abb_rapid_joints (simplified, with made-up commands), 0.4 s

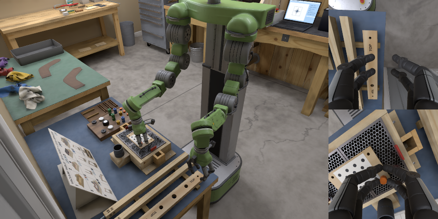R joints -16 0 62 36 50 -127 2, 514 -51 768, -9 7 -99, 50 86 2, 0, tips 19 -8 143, 18 6 142, -18 14 146, -18 -14 146. L joints 18 -14 70 54 55 -142 -53, 479 330 820, 0 0 -100, 0 100 0, 36, tips 18 26 146, 18 -26 146, -18 -25 147, -18 26 147. Torso joints 642. Base. Camera 990 748 1663, -50 -63 -60, -75 66 -6
T_ROB_R: MoveAbsJ [-15.9,-0.3,62.4,35.7,50.0,-126.6,1.7], v10, fine, tool0;
T_ROB_R: g_MoveTo 0.0;
T_ROB_R: Set_thumb [18.5,-7.6,143.4];
T_ROB_R: Set_index [18.4,6.1,142.5];
T_ROB_R: Set_middle [-18.4,14.3,145.7];
T_ROB_R: Set_ring [-18.4,-14.3,145.8];
T_ROB_L: MoveAbsJ [18.5,-14.1,70.4,53.6,55.2,-141.7,-53.0], v10, fine, tool0;
T_ROB_L: g_MoveTo 36.0;
T_ROB_L: Set_thumb [18.5,26.0,146.5];
T_ROB_L: Set_index [18.4,-25.9,146.4];
T_ROB_L: Set_middle [-18.4,-25.5,147.0];
T_ROB_L: Set_ring [-18.4,25.9,146.6];
Set_torso [642.5];
Set_base [0.0,0.0,0.0];

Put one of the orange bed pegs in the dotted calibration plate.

T_ROB_R: MoveAbsJ [-15.9,0.1,60.1,36.1,48.4,-124.1,0.1], v40, fine, tool0;
T_ROB_R: g_MoveTo 6.2;
T_ROB_R: Set_thumb [18.5,-11.6,145.4];
T_ROB_R: Set_index [18.4,10.4,143.8];
T_ROB_R: Set_middle [-18.4,9.4,143.8];
T_ROB_R: Set_ring [-18.4,-9.3,143.8];
T_ROB_L: g_MoveTo 35.8;
T_ROB_L: Set_thumb [18.5,26.4,146.4];
T_ROB_L: Set_index [18.4,-26.0,146.4];
T_ROB_L: Set_middle [-18.4,-25.6,146.9];
T_ROB_L: Set_ring [-18.4,26.0,146.6];
